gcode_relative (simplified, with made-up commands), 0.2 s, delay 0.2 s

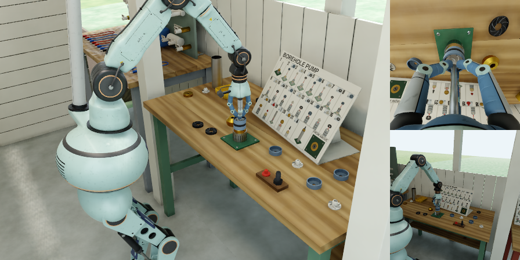R 458 -116 125, 0 0 -100, 54 84 0, 10, tips 0 -14 147, 11 6 147, -12 6 146. Base. Camera -421 -1302 880, 43 76 -49, 86 -52 -6

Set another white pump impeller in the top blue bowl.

G91 G1 X0.2 Y0.0 Z24.5 A0.0 B0.0 C0.2 S47.5
M100 (thumb) 0.0 -18.7 0.0
M100 (index) 17.0 10.9 -0.1
M100 (middle) -16.4 9.0 1.0
